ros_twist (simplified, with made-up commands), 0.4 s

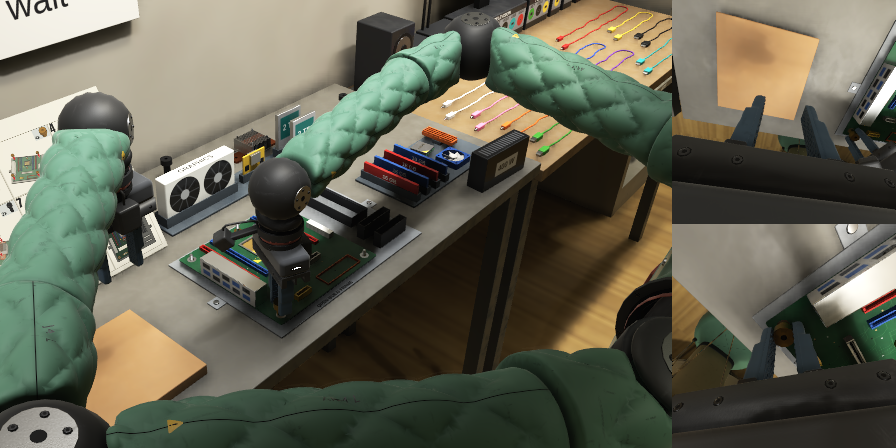R 639 139 41, 0 0 -100, 90 -44 0, 21. L 758 336 175, 0 0 -100, -6 -100 0, 42. Camera 50 830 823, 47 -67 -57, -80 -60 3

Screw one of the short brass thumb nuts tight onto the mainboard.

right_twist: {linear: {x: 0.000, y: 0.000, z: 0.000}, angular: {x: -0.01, y: 0.00, z: -1.54}}
right_gripper: {position: 0.000}
left_twist: {linear: {x: 0.000, y: 0.000, z: 0.000}, angular: {x: 0.00, y: 0.00, z: 0.00}}
left_gripper: {position: 0.042}
